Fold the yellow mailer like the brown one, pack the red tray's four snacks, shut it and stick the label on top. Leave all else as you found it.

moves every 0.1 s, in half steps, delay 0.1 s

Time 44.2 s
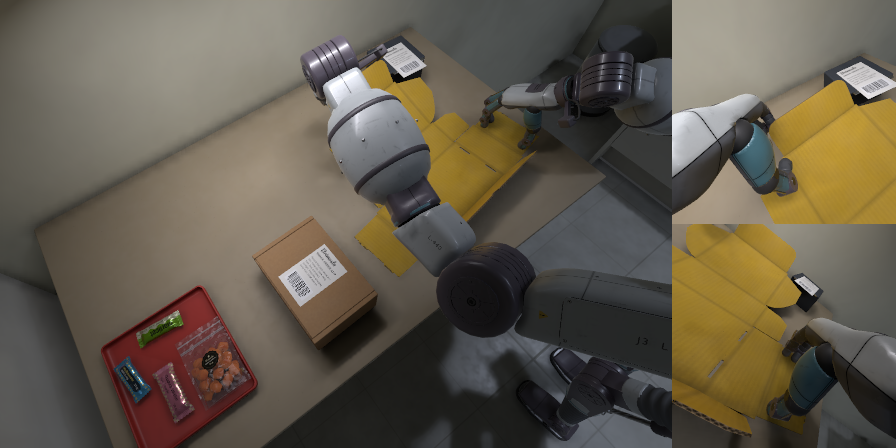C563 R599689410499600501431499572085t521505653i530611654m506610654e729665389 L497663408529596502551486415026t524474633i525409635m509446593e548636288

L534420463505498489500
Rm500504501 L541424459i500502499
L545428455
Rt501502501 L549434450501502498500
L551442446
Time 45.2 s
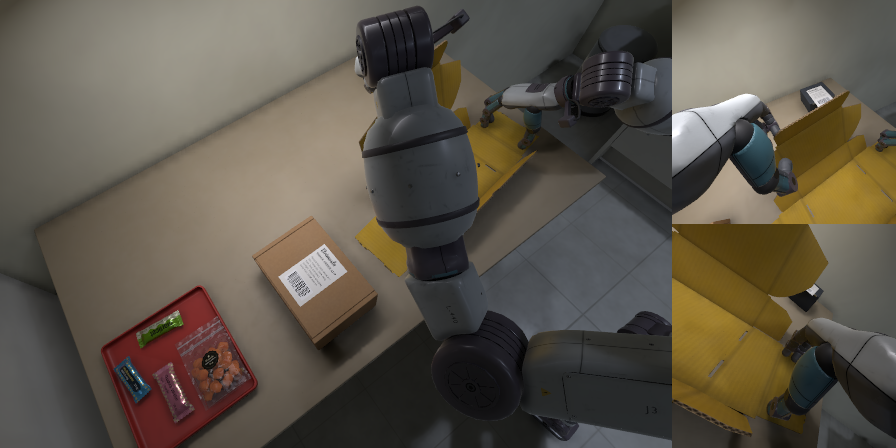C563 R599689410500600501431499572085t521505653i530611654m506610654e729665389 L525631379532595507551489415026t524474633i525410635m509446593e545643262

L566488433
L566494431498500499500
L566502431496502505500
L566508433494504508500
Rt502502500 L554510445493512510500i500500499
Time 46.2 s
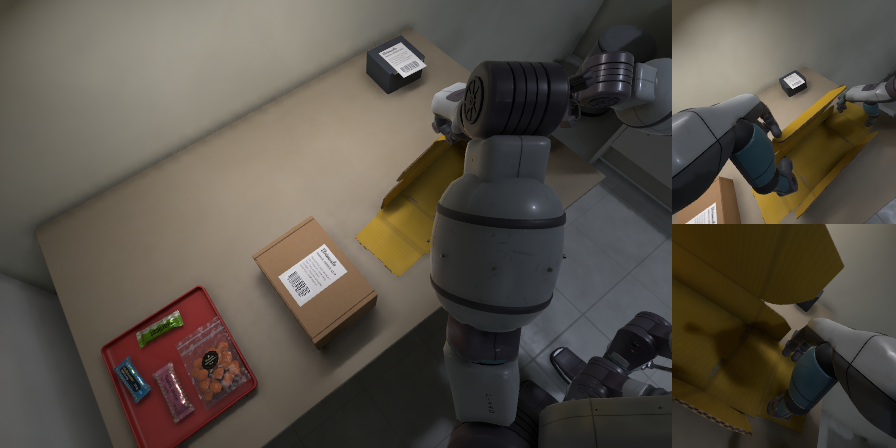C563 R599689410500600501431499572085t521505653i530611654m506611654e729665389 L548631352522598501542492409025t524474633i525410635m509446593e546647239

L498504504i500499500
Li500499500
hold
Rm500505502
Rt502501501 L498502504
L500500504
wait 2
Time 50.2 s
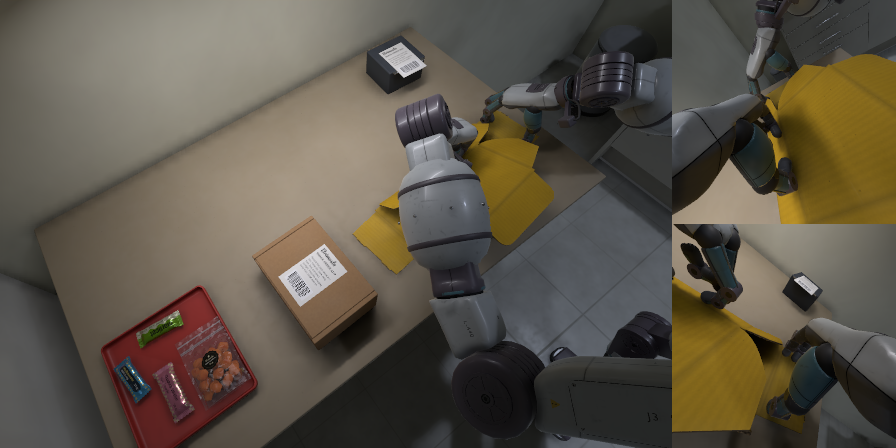C563 R599689410500600501431499573085t522506653i530611654m506611654e729666389 L557682379501600500430500428025t524473632i525410634m509446593e555656258

L500520500t499503504
R500536500 L496504505
R500532500 L493482506
R500530500 L502450496
R501528498496498498500t500498500m500507502 L515418482t500503501i500500499
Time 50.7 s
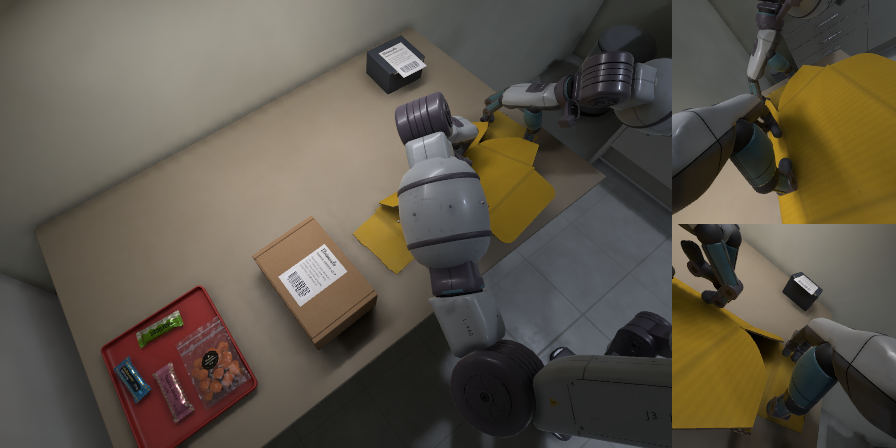C563 R599689410500600501431499573085t522505653i530611654m506611654e729666389 L557679380501600499430500428027t523475635i524409636m509446593e553655259

R501526498 L522400477t501502500
L520398480t501501499
L503400497t501500499
L486404516498500499500t501498498
Rt500498500 L462428540
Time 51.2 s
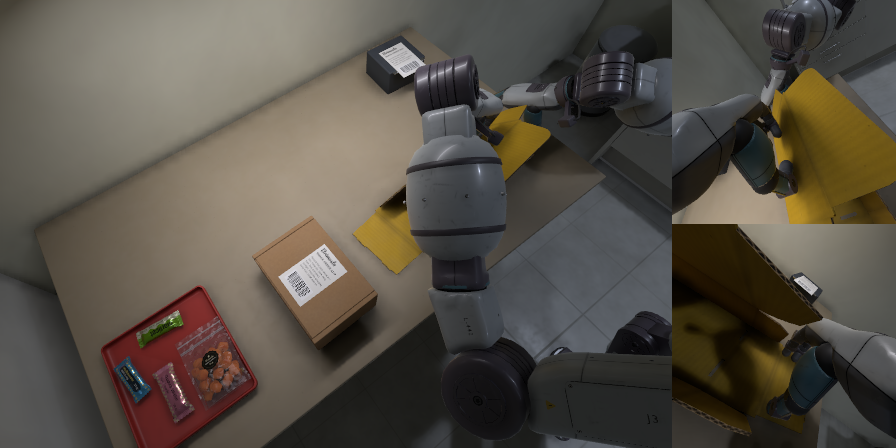C563 R599689410499600501431499573085t522506653i530611654m506611655e729666389 L560653375500600500430500428028t524476635i525409635m509446593e547647262

L442454559
L433480570
L432496572
L437510566
Rt499498500 L444516560
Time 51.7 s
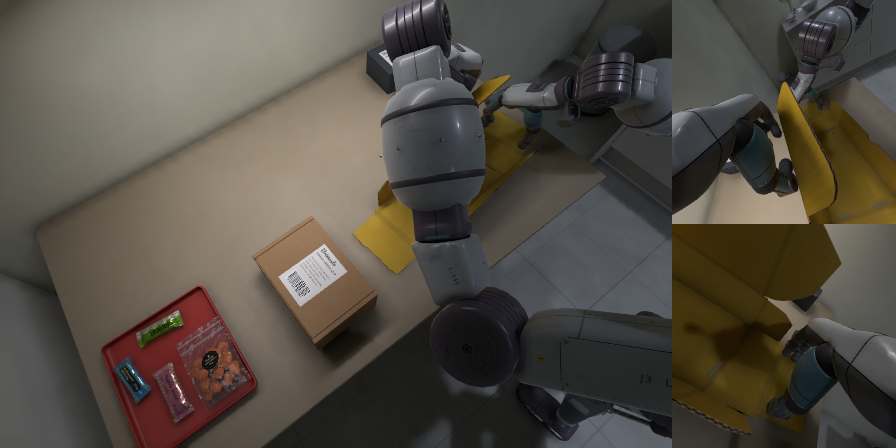C563 R599689410499600501431499573085t522505653i530611654m506611655e729666389 L546643390501600499430500429027t524475634i525409635m509446593e545637279

L448520556
L453522549
L470518532
hold
Rm501508501
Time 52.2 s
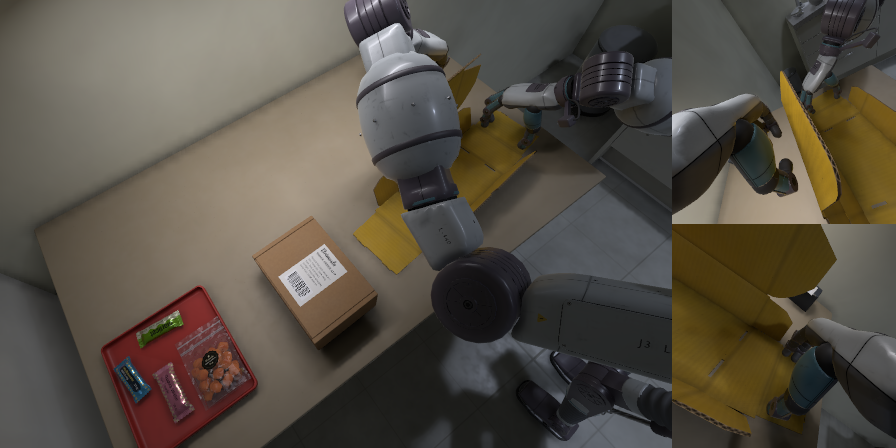C563 R599689410499600501431499573085t521505653i530611654m506610655e729666389 L536646401501600499430500429027t524475634i525409635m509446593e546633288

L497504501
Rm501508501
hold
L497506503
L497506503
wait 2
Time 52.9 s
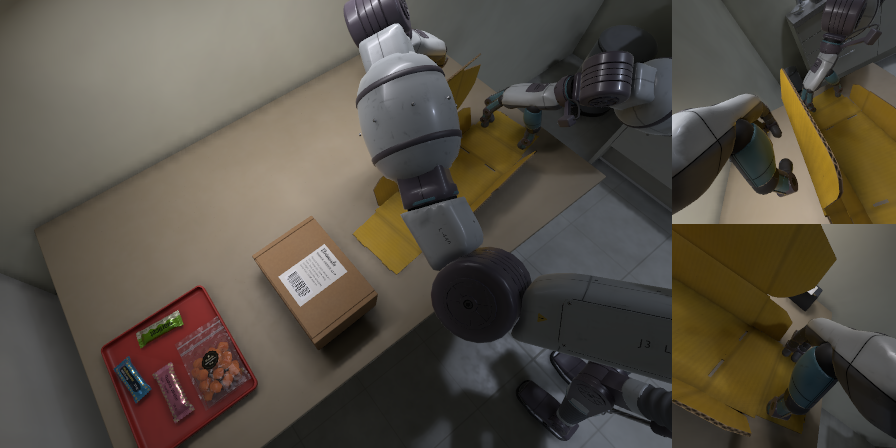C563 R599689410499600501432499573085t521505653i530611654m506611654e729666389 L535646401500600499430500428027t524475634i525409635m509446593e546633288

R498486495t500502500i500495501m500499501 L459502484500496500500
R496448485t500506500i500491500m500494500 L421500462500492500500
R480422462500498500500t500510500i500488500m500489499 L404500441500486500500
R471426434504500502500t500511500i500489500m500489499e447492505 L413504430500480500500
R467434419505500502500t500510500i500489500m500490500 L418508425500476500500
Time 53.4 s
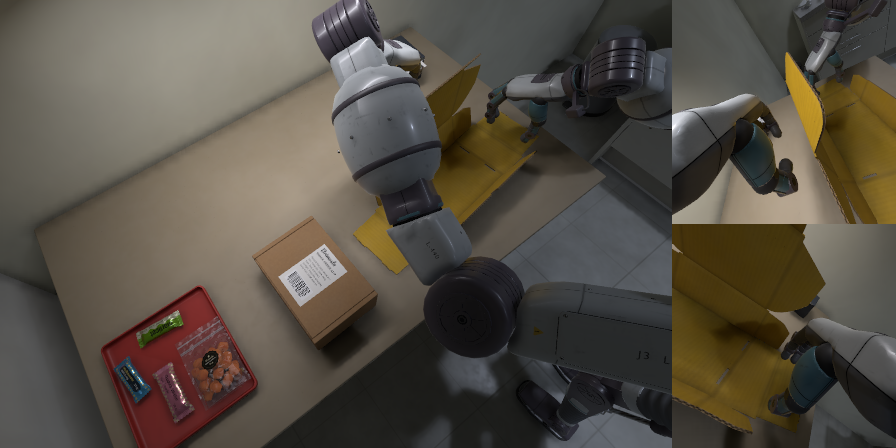C563 R597678405499600501431499573069t521512653i530600654m506604654e725665390 L521646393501600499435500424027t524475634i525409635m509446593e543631282

R467438419503500503500t500510500i500489500m500490500 L419508428500476500500
R467450417503500503500t500509500i500495500m500489500 L420510430500476500500
R469464413503502503500t500509500i500495500m500490500 L419512428499476502500
R471482403505502502500t500503500i500496500m500495500e443512472 L419510428499474502500
R474494398505502502500t500503500m500497500e447514467 L419508428500474500500
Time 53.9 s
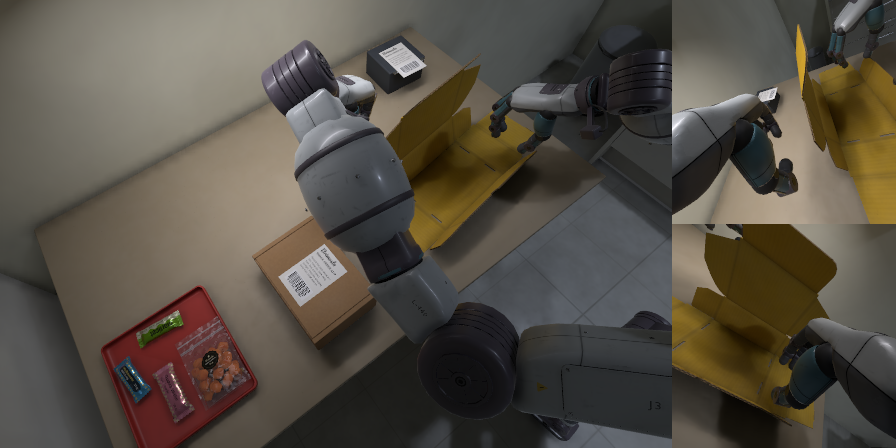C563 R588665383495600504432494573041t522526653i530588655m506588654e709666387 L499648374501600500454500411027t524475634i525409635m509446593e538631265

R478506400503502503500t500504499e454518461 L419510428500476500500
R481512412503502503500t501515497i499491498m500495499 L425510433499478502500
R487530446t500502500i499500500m500499500 L453506459499486502500
R495548478t500504500i500498500m500498500 L482502485
R501558498t499494501i500505501m500502500
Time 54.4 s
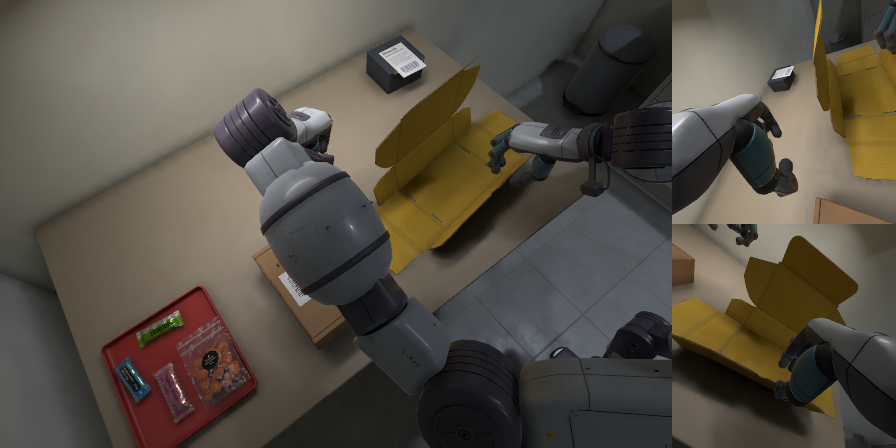C563 R583670362494599508434489574030t522534653i529583654m506585654e700671377 L482650359501600500470500405027t524475634i525409635m509446593e536630252

R503554503
R502536501m500501500
hold
R498502499
hold
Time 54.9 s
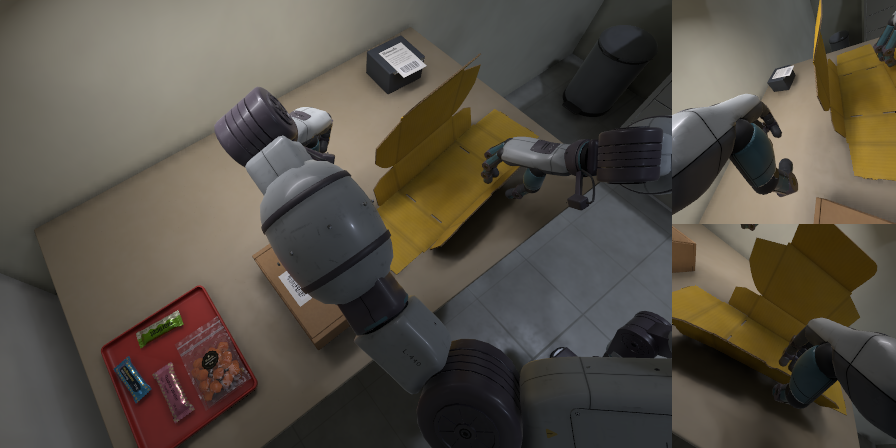C563 R583678363493599508433490574035t521530653i529586654m506586654e703673375 L482650359500600500470500405027t524475634i525409635m509446593e536630252

hold
hold
L501500498
L503498497
hold
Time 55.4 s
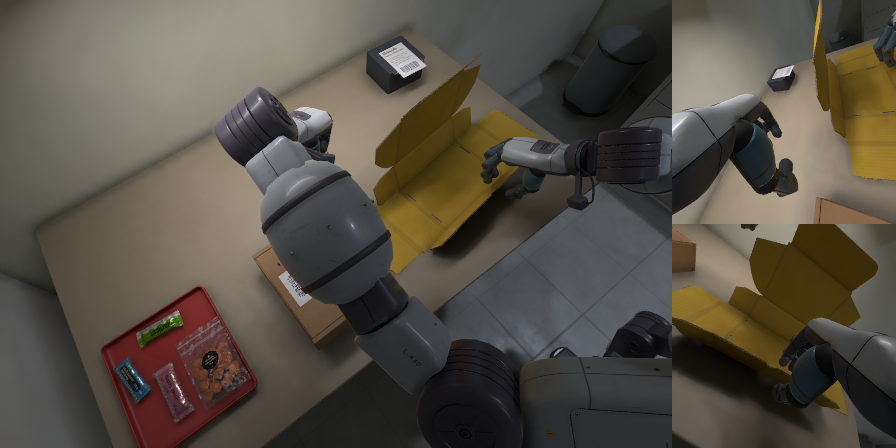C563 R583678363493599508433490574035t521530653i529586654m506586654e703673375 L482650359500600500470500405027t524475634i525409635m509446593e536630252

hold
hold
Rt500501500i500499500m500499500 L509508491501502498500
Rt500505500i500496500m500496500 L517516481501506498500
L522520477503510499500
Ri500495500m500496500 L523518480503510499500
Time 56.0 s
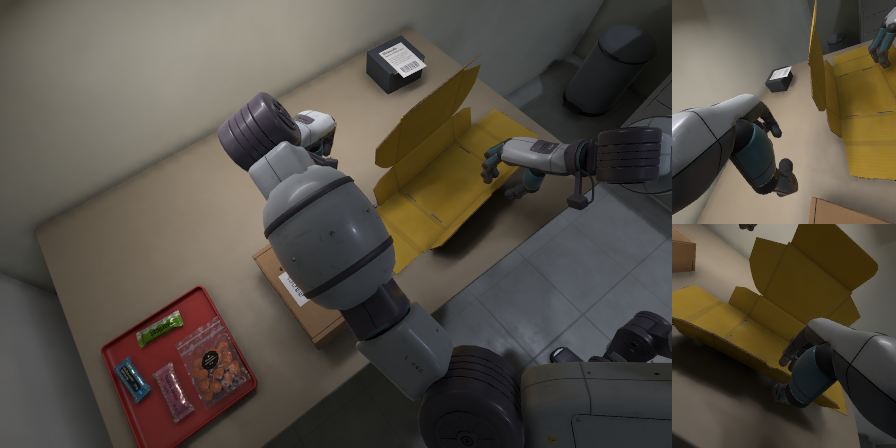C563 R583678363493599508433490574032t521531653i529584654m506584654e703673375 L485651357501600500468500405027t524475634i525409635m509446593e536631249

Rt500503500i500495500m500496500 L523520480502510496500
Rt500503500i500495500m500496500 L523520480502510496500
Rt500503500i500495500m500496500 L521520479503508499500
Rt500503500i500495500m500496500 L521518479503508499500
Rt500503500i500495500m500496500 L521518479501510498500
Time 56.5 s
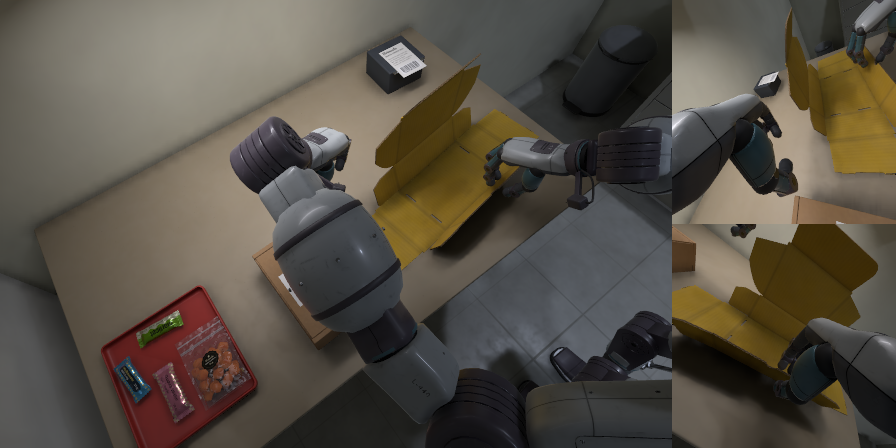C563 R583678363493599508433490574020t522537653i529577655m506578654e703673375 L490656352502600502460503408027t524475634i525409635m509446593e538635243

Rt500503500i500495500m500496500 L521520479502510496500
Rt500504500i500495500m500496500 L521520479503510497500
R502498501t500504500i500495500m500496500 L522520477503508499500
R505492504500496500500t500504500i500495500m500496500e506492516 L529518471501504498500
R508486510500490500500t500504500i500495500m500496500 L539518463501500498500
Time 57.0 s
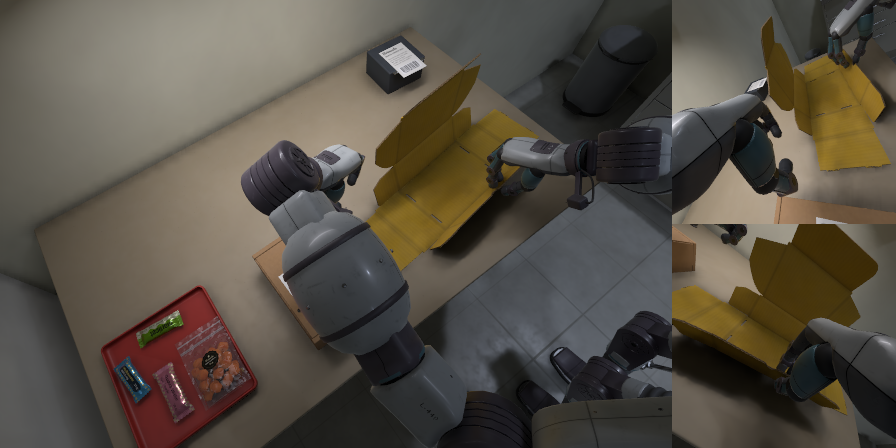C563 R583678363493599508433490574007t522543653i529569655m506571654e704673376 L497661345503600504452505412027t524475634i525409635m509446593e541639234

R515488520500484500500t500504500m500496500 L550518453501494498500
R520494524500480500500t499499500i500499499m500496500 L562518447503490497500
R523500526500478500500t500504498i500495498m500500499 L568518447503488497500
R523500526499478502500t501514495i500489496m500498498 L573518450501488498500
R522500528499478502500t502524492i500484494m500495497 L576518453501488498500
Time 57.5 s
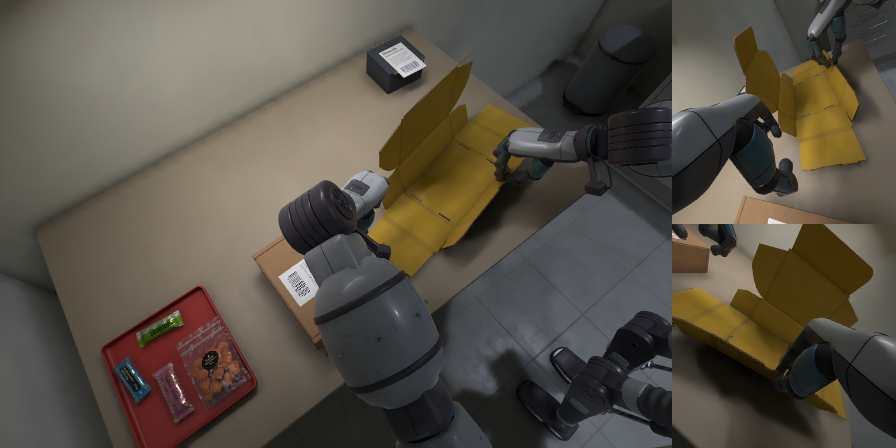C563 R588676368492599507422490562001t522544653i529565655m506567654e714669384 L511666333504600507459508409027t524475634i525409635m509446593e549643211

R522502528500478500500t502525491i499483493 L580518455503488497500
R521500527500478500500i499483492 L583520459503488497500
R521498525500478500500i498482492m500494497e546472534 L585520462501488498500
R521500525498478499500t503523491 L587518467501488498500
R521502527498478499500 L588518472503488499500
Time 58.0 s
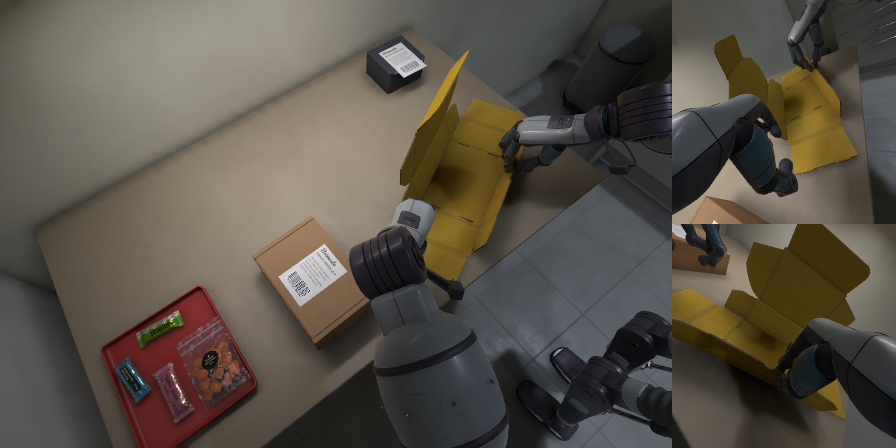C563 R593676375491599506412489546000t521547652i528564654m506566653e727663392 L533671322503600509470509405027t524475634i525409635m509446593e561644190

R516506523500482500500 L581518477503492499500
R512508517500488500500 L566518482503496499500
R507508508 L537512491
R503506503500498500500 L512506497
R499506502
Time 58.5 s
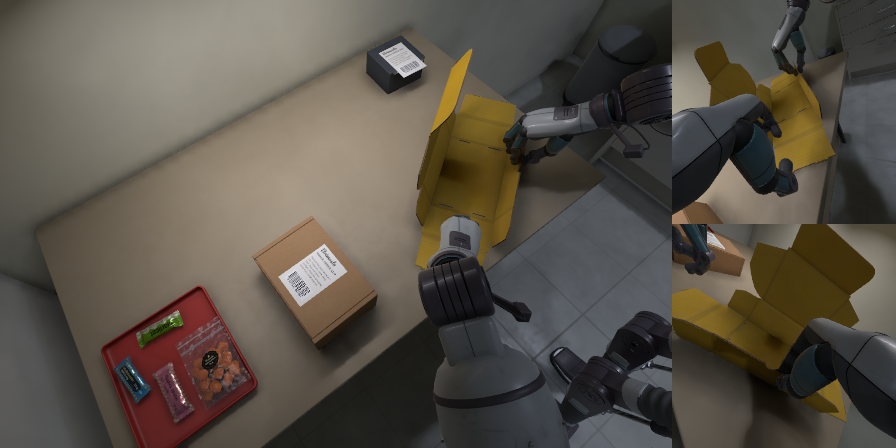C563 R597676379490599504407489535000t520547652i526565654m506565653e733660395 L549674318503599512475512404027t524475634i525409635m509446593e569647182

hold
hold
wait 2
R501506503 L498500504 B500499501
R500506504 L498500505 B499498503
R501506507498502499500 L498500510500502500500 B499497505
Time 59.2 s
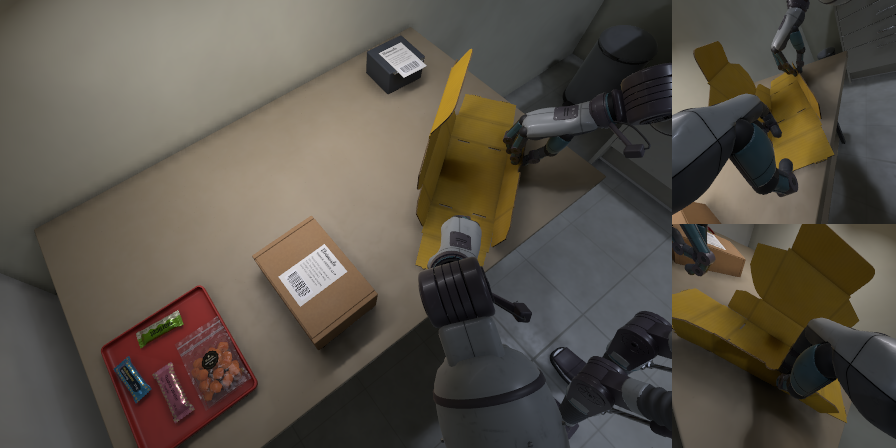C563 R597677379490599504407489534000t520547652i526564654m506565653e733660395 L548675318503599511475512404027t524475634i525409635m509446593e570647183

R503506508498504499500 L497500512 B498496506
R503506508501504498500 L496500514500504500500 B498496508
R504506511501504498500 L494500517500504500500 B498495509
R503506512501504498500 L494500519500504500500 B498493511
R502506514500506500500 L493502521500504500500 B497492512
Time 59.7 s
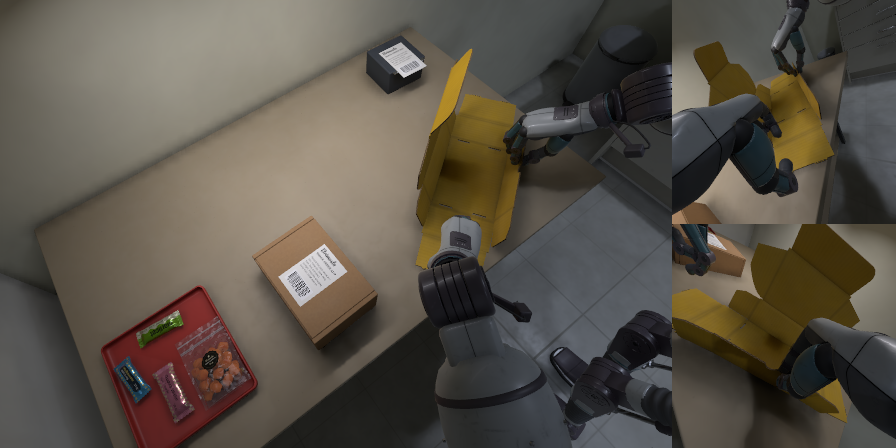C563 R597677379490599504407489534000t520547652i526564654m506565653e733660397 L548674318503599511475512404027t524475634i525409635m509446593e572647184

R504506515500506500500 L494500523500506500500 B496492514
R506506516501506498500 L492498527500506500500 B496491515
R505506518501508498500 L489500528500506500500 B496490516
R504506520498508499500 L489502530500508500500 B496489517
R506506520498508499500 L490500533500508500500 B495489518
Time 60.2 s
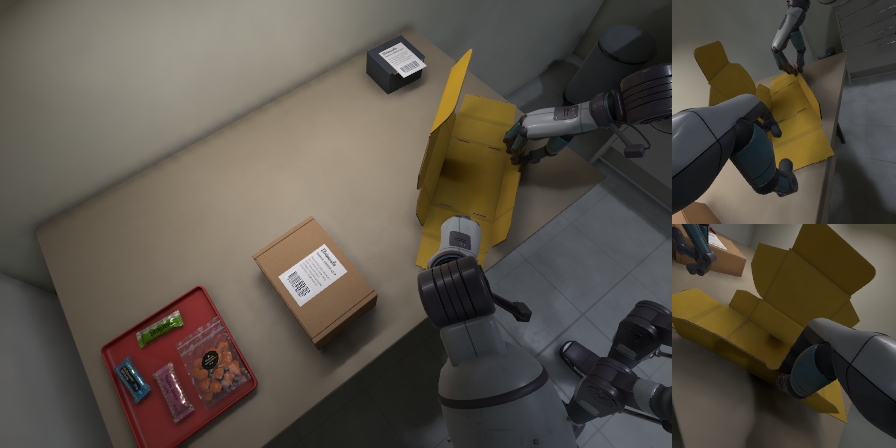C563 R597677379490599504407489534000t520547652i526564654m506565653e732660400 L548674318503599511475512404027t524475634i525409635m509446593e575648185

R505506522501508498500 L491500535500508500500 B495488519
R505506522501510498500t503523491 L491500535500508500500 B495487521
R507506523500510500500 L488500536500508500500 B495487522
R509506524500510500500 L486500540500508500500 B495486522
R509506524501510498500 L486500540500510500500 B494486523
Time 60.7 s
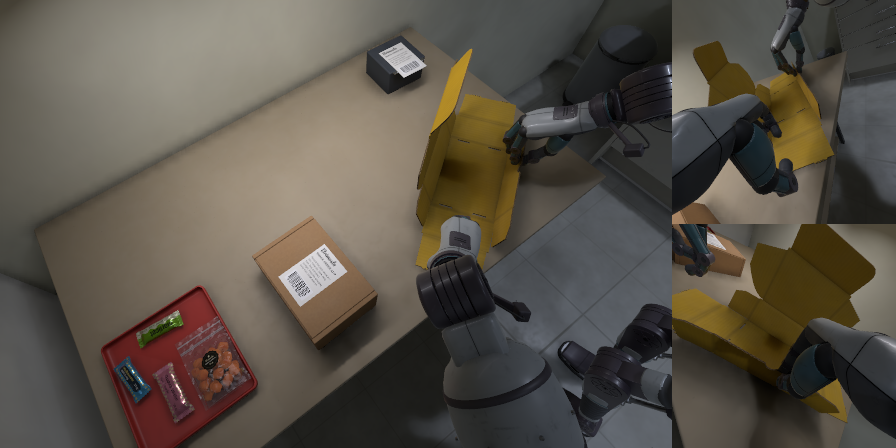C563 R596676379490599503407489535000t520547652i526564654m506565653e730660405 L548675318504599511475511404027t524475634i525409635m509446593e583650190

R508506526501510498500e508494506 L488500541500510500500 B494485524
R507506527501510498500 L487500543502510501500 B494485524
R507506527500510500500 L486500544502508501500 B494485525
R507506527500512500500 L486502544500510500500 B494485525
R508506526501512498500 L485500544500510500500 B494484525
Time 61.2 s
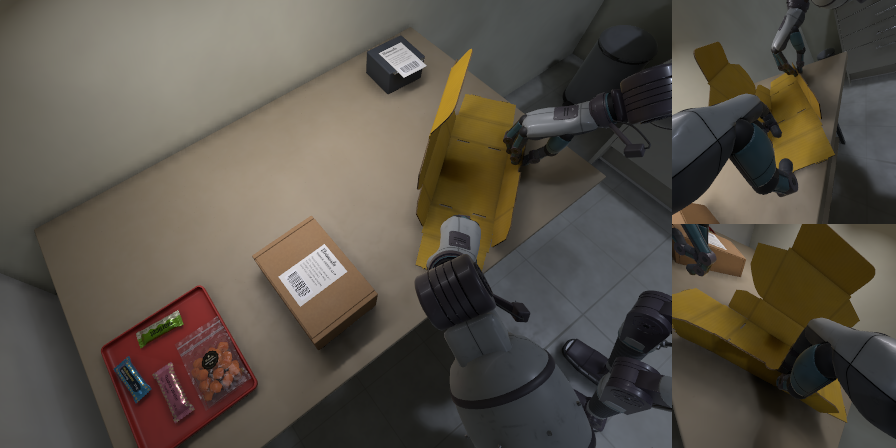C563 R596677379490599504407489534000t520547652i526564654m506565653e729659410 L548675318504599511475512404027t524475634i525409635m509446593e590653194

R508506526499510497500 L486500544500510500500 B494484525
R507506527498510499500 L486500544500510500500 B493484526
R507506527500512500500 L486500544500510500500 B493484526
R508506526501512498500 L486500544500510500500 B494484526
R508506526501510498500 L486500544499510502500 B494484526
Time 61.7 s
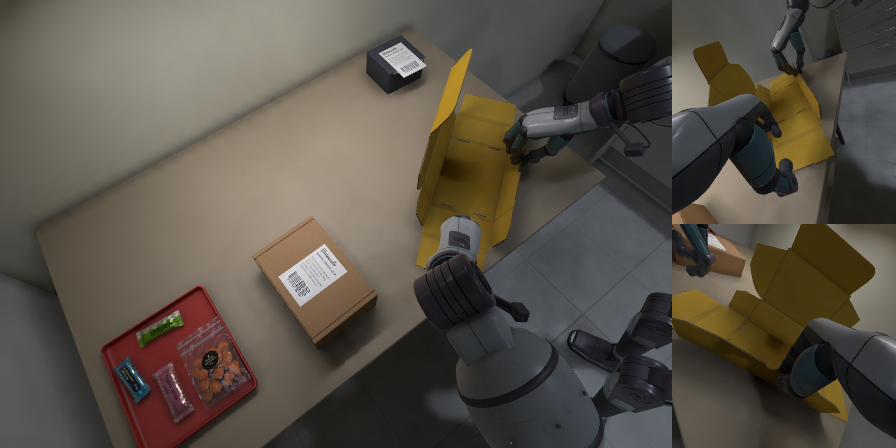C563 R597676379490599504407489535000t520547652i526564654m506565653e726659417 L549675317504599511475512404027t524475634i525409635m509446593e601654202

R507506527501510498500 L485502544500510500500 B494485525
R508506526500512500500 L485502542500510500500 B494485525
R509506524500512500500 L486500540500508500500 B494485524
R507506523501510498500 L488500541500508500500 B494485524
R507506523501508498500e507494508 L488500541500508500500 B494486523
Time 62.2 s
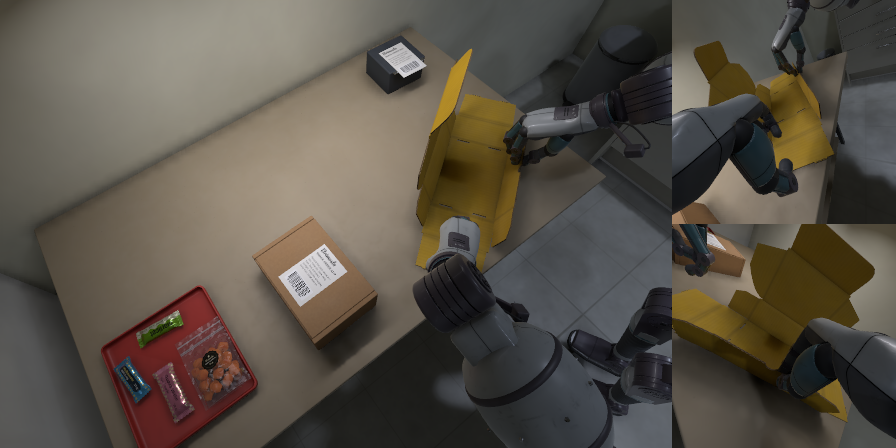C563 R597676379490599504407489535000t520547652i526564654m506565653e723659422 L548675317504599511475512404027t524475634i525409635m509446593e608654208

R505506522501510498500e507494508 L486500540501508503500 B495486522
R505506522500510500500 L486502535499508502500 B495487521
R505506522498508499500 L487500534500508500500 B495487520
R506506520499508497500 L490500533500508500500 B495488519
R504506520501508498500 L490500531500508500500 B495489518
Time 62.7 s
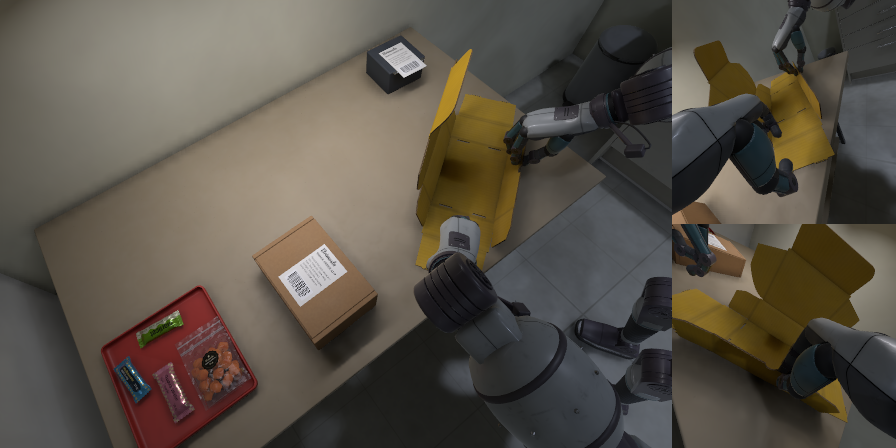C563 R596676379490599504407489534000t520547652i526564654m506565653e721658427 L548674317504599511475512404027t524475634i525409635m509446593e613653213

R505506518501508498500 L490500531500506500500 B496490517
R506506516501508498500 L490500526500506500500 B496490516
R504506515500506500500t502523491i503481492 L491502524500506500500 B496491515
R503506512500506500500 L492500523500506500500 B497492513
R504506511 L494500519500504500500 B497493512
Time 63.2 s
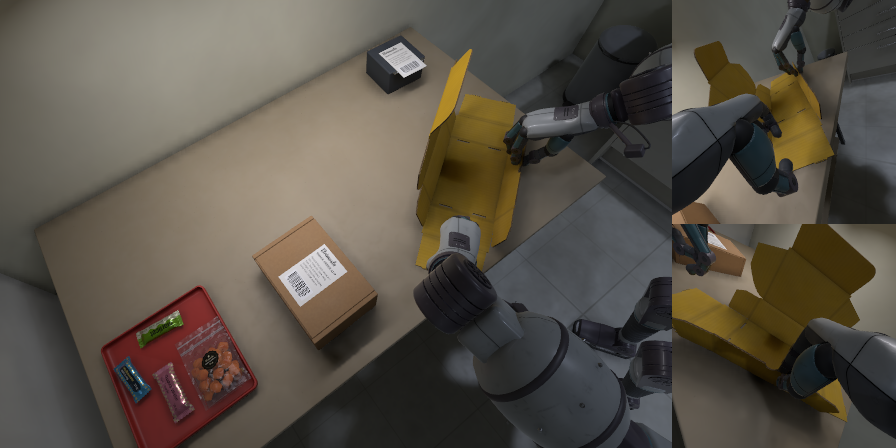C563 R596676379490599504407489534000t520547652i526564654m506565653e718658431 L548674317504599511475512404027t524475634i525409635m509446593e619651219

R502506510501504498500 L493502516500504500500 B497494511
R502506510501504498500i502482492 L493502515 B498494509
R502506505499504497500 L497500512499502502500 B499495507
R500506504i501483493 L498500510499502502500 B499496506
R501506503500502500500i498486494 L497502507 B499498504
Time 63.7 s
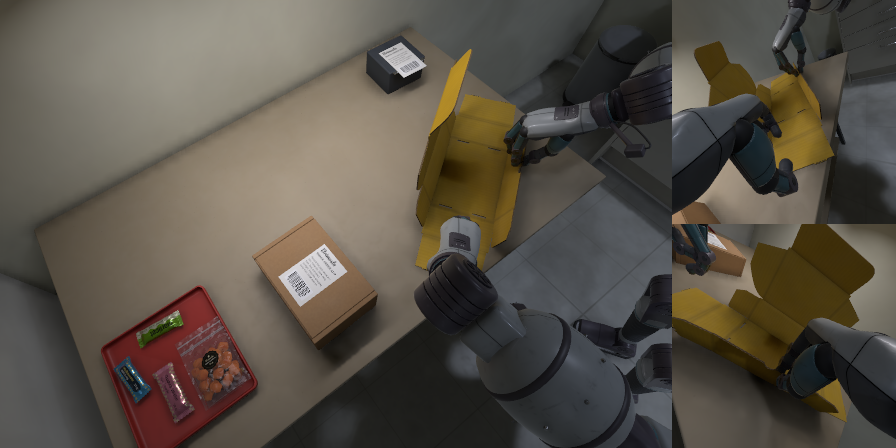C563 R596676379490599504407490534000t521547653i532564655m506565652e716657433 L548674317503599511475511404027t524475634i525409635m509446593e621650221

R500506500 L497502503 B499499503
hold
hold
L499500502
R500506500
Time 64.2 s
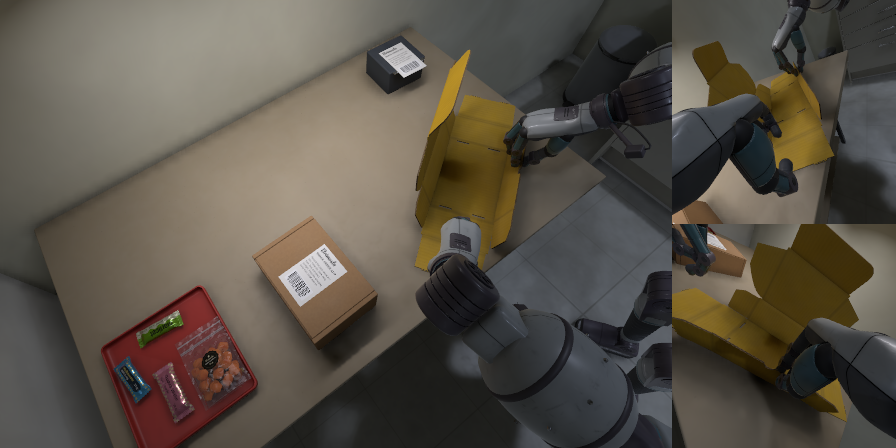C563 R596676379490599504407489534000t521547653i530564655m506565653e716657433 L548674317503599511475511404027t524475634i525409635m509446593e621650221

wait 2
R500502500t501512496i499492497m500497499
R500504500t500499500i500499500m500499500
R498506499i500501500m500501500
hold
R500506500t500501500i500501500m500502500
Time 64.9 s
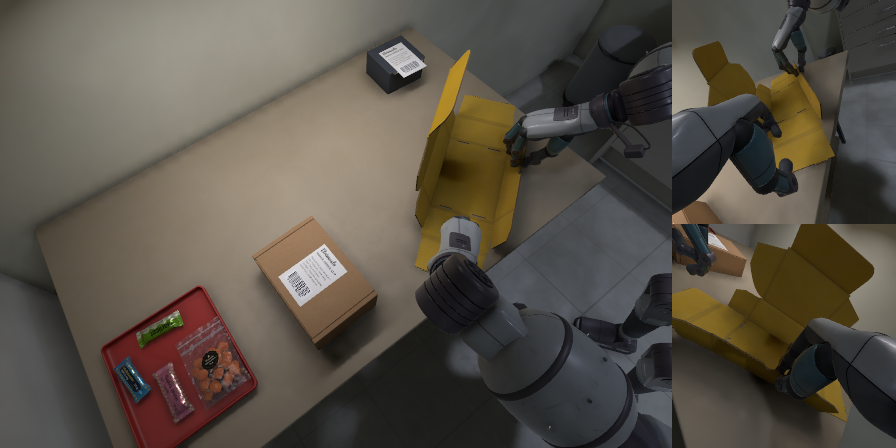C563 R596677379490599504407489534001t521544653i530565655m506565653e716658433 L548674317503599511476511404027t524475634i525409635m509446593e621650221

Rt500500499i500502500m500502500
Rt500496500i500506500m500505500
Rt500491500i500512499m500509501
R500492500t500488500i500515499m500513501
R500478500t500488500i500514500m500513501
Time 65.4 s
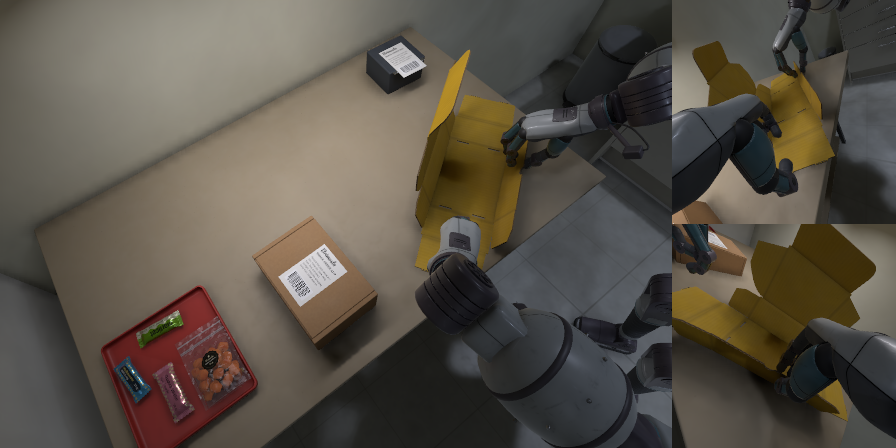C563 R596677379490599504407489534015t521538653i530574654m505573653e716658433 L548674317503599511476511404027t524475634i525409635m509446593e621650221

R500452500t500489500i500512501m500513501
R500436500t500489501i500511501m500512501
R500446500t500489500i500510500m500512500
R500470500t500490500i500510500m500511500
R500488500t500494500
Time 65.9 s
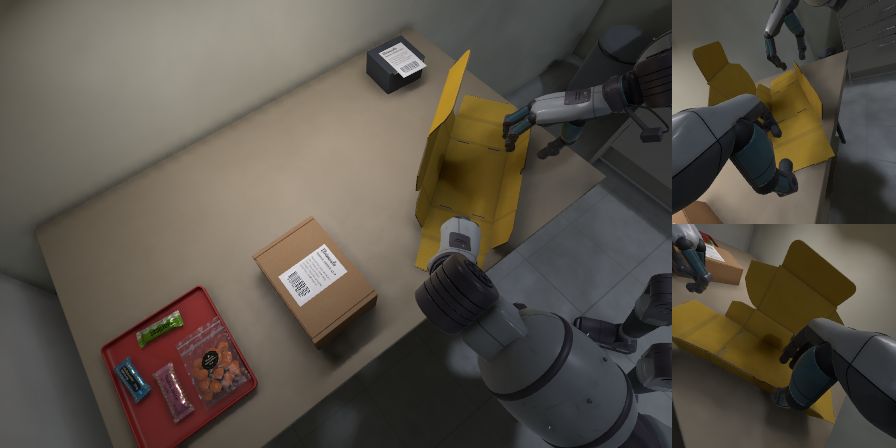C563 R596665379490599504407489534055t521520653i530595655m505595654e712655434 L548674317503599511476511404027t524475634i525409635m509446593e621650221

Rt500498500
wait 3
Rt500497501i499505501m500494498
Rt500487501i496515501m501479486
Rt501479501i494521500m502463465
Rt501477499i493525497m503464450
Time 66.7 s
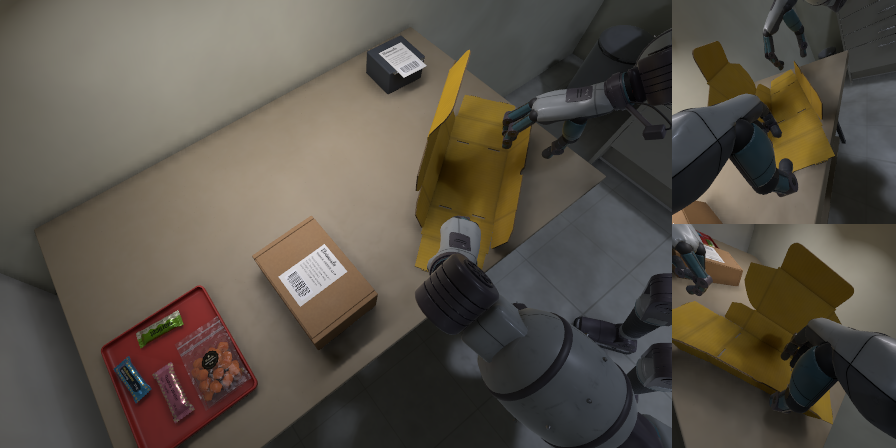C563 R596664379490599504407489534064t521513654i529605656m506590650e711655434 L548674317503599511476511404027t524475634i525409635m509446593e621650221

Rt500481498m502481458
Rm501493475
Rm500499490
Rt500498500m500499496
hold
